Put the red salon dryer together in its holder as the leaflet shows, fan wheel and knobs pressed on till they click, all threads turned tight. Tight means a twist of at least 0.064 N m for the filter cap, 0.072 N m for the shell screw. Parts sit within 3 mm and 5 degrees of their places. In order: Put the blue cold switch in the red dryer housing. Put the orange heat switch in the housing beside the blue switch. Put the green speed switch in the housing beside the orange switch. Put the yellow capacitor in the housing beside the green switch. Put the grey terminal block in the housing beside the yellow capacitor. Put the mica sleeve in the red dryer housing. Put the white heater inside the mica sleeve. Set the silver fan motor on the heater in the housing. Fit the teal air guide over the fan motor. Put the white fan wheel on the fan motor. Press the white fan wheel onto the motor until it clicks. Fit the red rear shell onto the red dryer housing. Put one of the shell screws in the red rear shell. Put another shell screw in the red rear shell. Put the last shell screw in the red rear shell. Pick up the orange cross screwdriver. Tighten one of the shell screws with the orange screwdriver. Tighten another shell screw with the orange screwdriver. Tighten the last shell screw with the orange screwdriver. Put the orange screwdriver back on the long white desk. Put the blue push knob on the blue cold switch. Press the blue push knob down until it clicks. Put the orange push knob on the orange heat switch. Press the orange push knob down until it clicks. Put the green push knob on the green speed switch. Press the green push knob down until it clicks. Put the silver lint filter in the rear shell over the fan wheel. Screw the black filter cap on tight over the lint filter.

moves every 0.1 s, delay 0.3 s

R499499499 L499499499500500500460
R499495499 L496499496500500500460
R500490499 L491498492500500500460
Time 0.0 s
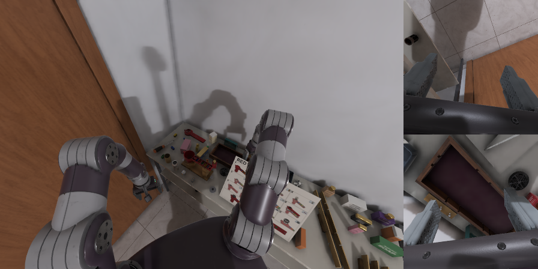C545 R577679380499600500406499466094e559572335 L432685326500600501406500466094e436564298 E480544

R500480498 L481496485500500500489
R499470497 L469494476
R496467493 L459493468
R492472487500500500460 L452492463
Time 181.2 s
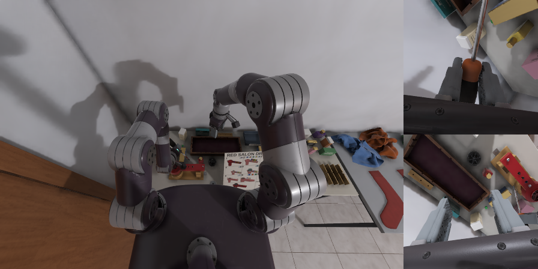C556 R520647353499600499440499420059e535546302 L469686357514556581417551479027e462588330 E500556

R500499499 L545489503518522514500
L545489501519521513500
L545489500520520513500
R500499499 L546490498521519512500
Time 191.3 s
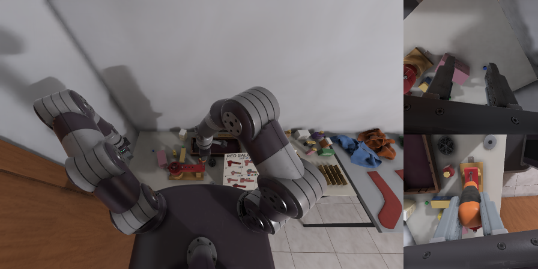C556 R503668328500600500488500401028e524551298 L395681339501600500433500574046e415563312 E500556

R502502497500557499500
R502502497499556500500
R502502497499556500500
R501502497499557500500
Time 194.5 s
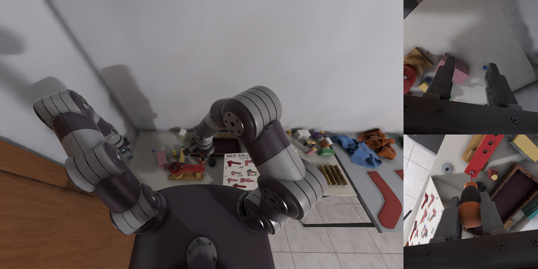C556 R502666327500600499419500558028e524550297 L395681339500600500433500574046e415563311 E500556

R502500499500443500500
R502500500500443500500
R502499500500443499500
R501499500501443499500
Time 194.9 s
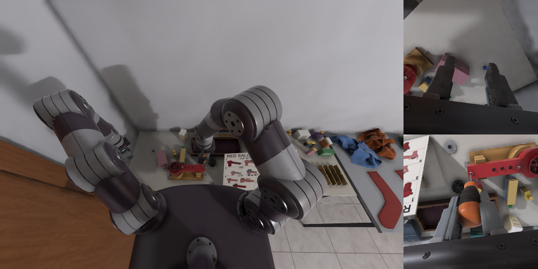C556 R503666327500600499403500476028e524550297 L395681339500600500433500574046e415563311 E500556

R501499500500444500500
R501499500500444500500
R501499500500443500500
R501499500500443500500
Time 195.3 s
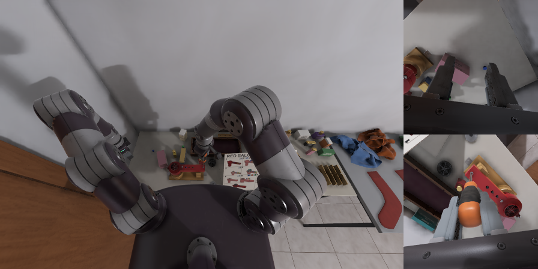C556 R503666328501600500456500410028e524550297 L395681339500600500433500574046e415563311 E500556

R500499500500443500500
R500499499500443500500
R500500499500447500500
R500503499500467500500
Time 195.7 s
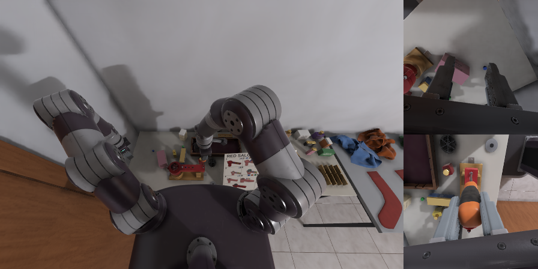C556 R503666328500600500541500409028e524550297 L395681339500600500433500574046e415563311 E500556

R501505499501492500500
R502503499501522501500
R502501499500544500500
R502501499500553500500
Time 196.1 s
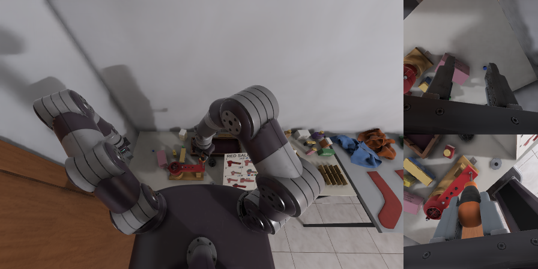C556 R502668328500600500579500439028e523551298 L395681339500600500433500574046e415563311 E500556

R502501498500555500500
R503501498500555500500
R503501498500556500500
R502501498500555500500
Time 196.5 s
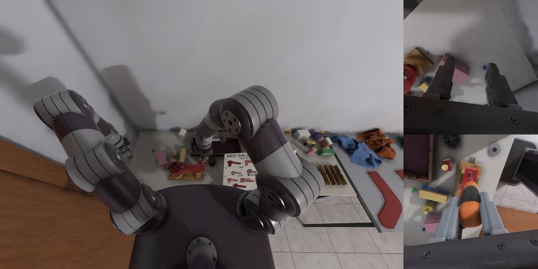C556 R503668328500600500518500402028e523551298 L395681339500600500433500574046e415563312 E500556

R502501497500555500500
R502501497500555500500
R502501497500556500500
R501501498500556500500
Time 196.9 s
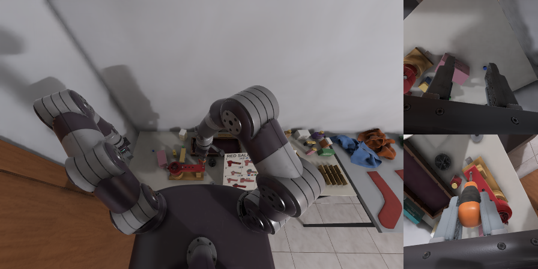C556 R503668328500600500439500421028e524551298 L395681339500600500433500574046e415563311 E500556

R501501498499555500500
R501501498499555500500
R501501497500555500500
R501501497500556500500
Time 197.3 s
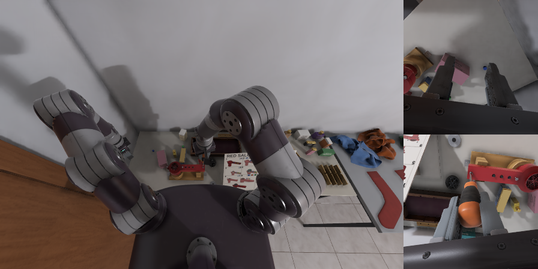C556 R503668328500600500400500492028e524551298 L395681339500600500433500574046e415563311 E500556

R501501498500556501500
R501501498499555501500
R500501499499555501500
R500501499499556501500
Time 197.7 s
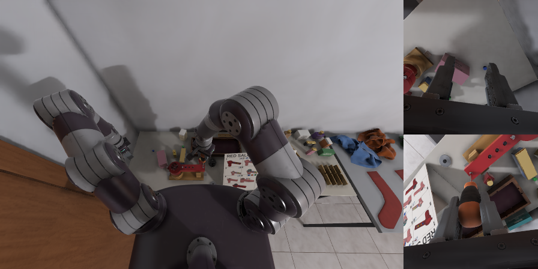C556 R502668327500600501427500569028e523551298 L395681339500600500433500574046e415563311 E500556

R500501498500556501500
R501501498500555501500
R501501499500553501500
R501501499499545501500
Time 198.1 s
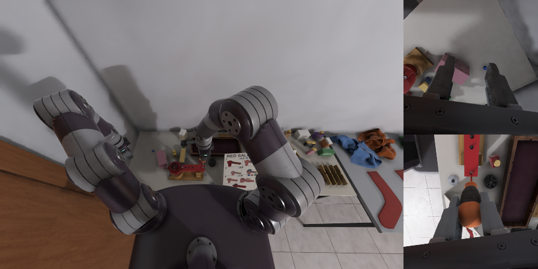C556 R502668327500600500502500600028e523551298 L395681339500600500433500574046e415563311 E500556

R501501499499532501500
R501501499500517501500
R501501498500506500500
hold
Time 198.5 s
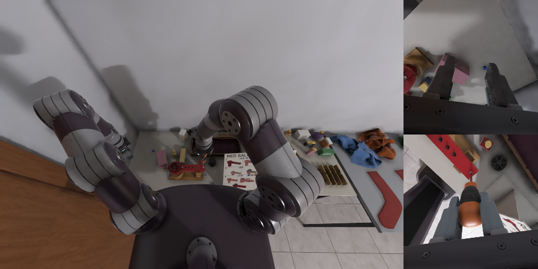C556 R502668328500600500562500578028e523551298 L395681339500600500433500574046e415563311 E500556

hold
R501498499
R501495499499497501500
R501495498500476501500
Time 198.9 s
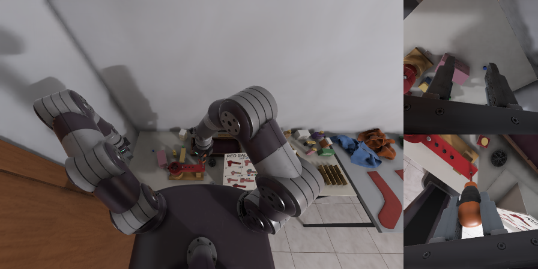C556 R502668328500600501566499575028e523551298 L395681339501600500433500574046e415563311 E500556

R501497497500454500500
R502499497500446499500
R502499498500444500500
R502499499500443500500
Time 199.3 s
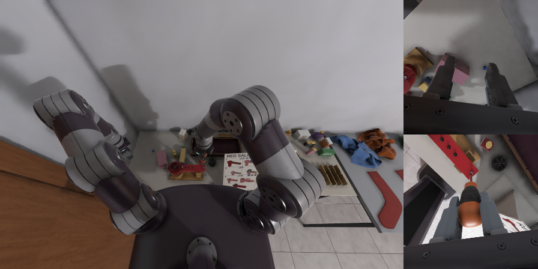C556 R502667327500600500525500597028e523550297 L395681339500600500433500574046e415563311 E500556

R502499499500443500500
R502499499499443500500
R502499499500443500500
R502499499500443500500
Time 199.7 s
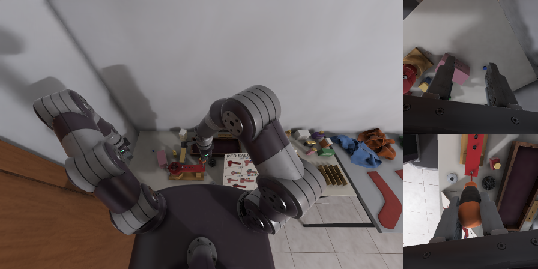C556 R502667327500600500451500587028e524550297 L395681339500600500433500574046e415563311 E500556

R502499499500444499500e501503498
R502499499500443500500
R502499500500443500500
R502499500500443500500
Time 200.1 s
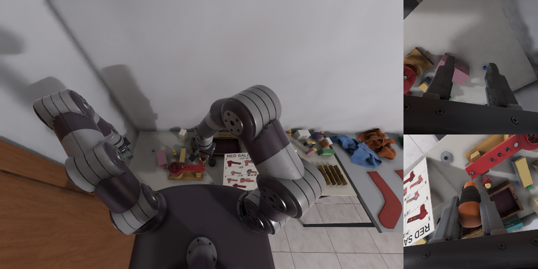C556 R503666327500600500402500519028e524550297 L395680339500600501433500574046e416563311 E500556

R501499500500443500500 L501500499499500500500
R501499500500443500500
R501499500500443499500
R501499500500443500500
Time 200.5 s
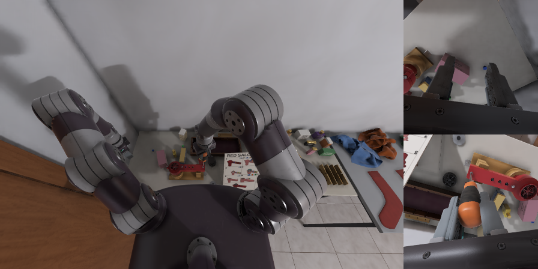C556 R503665327500600500422500437028e524550297 L395680339500600500433500574046e416563311 E500556

R501499500500443500500
R501500499501443500500
R500500499501443500500
R500499499500444500500
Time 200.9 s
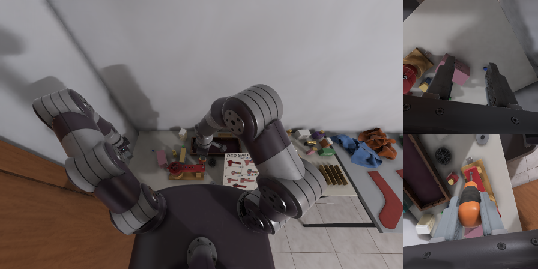C556 R503665328500600500498500400028e524550297 L395680339500600500433501574046e416563311 E500556

R500499500500448500500
R501502500500467500500
R501505499500492500500
R501504499500521500500
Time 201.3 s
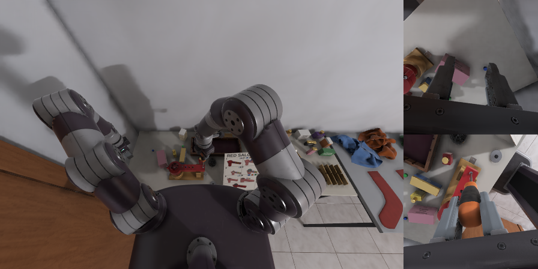C556 R502665328500600500574500433028e524550297 L395680339500600500433501574046e416563311 E500556

R502501499501544500500
R502501498501554500500
R502501498500555500500
R502501499500554500500
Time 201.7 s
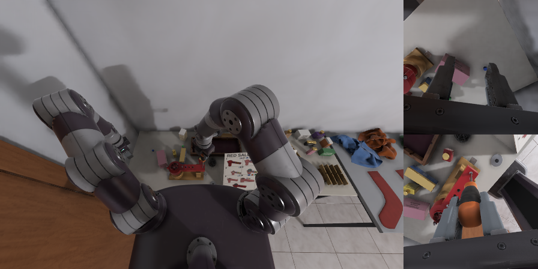C556 R502667328500600500556500417028e524550298 L395680339500600500433501574046e416563311 E500556

R503501498500555500500
R502501498500556500500
R502501498500556500500
R502501497500555500500
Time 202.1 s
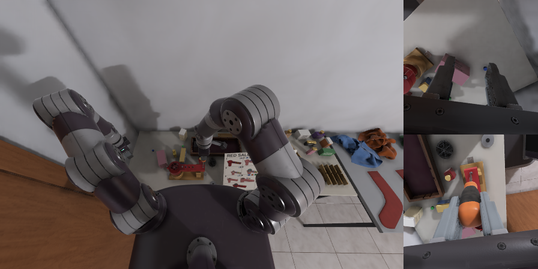C556 R503667328500600500477500403028e524550298 L395680339501600500433501574046e416563311 E500556

R502501497500556500500
R501501498500556500500
R501502498500555500500
R501502498500555500500
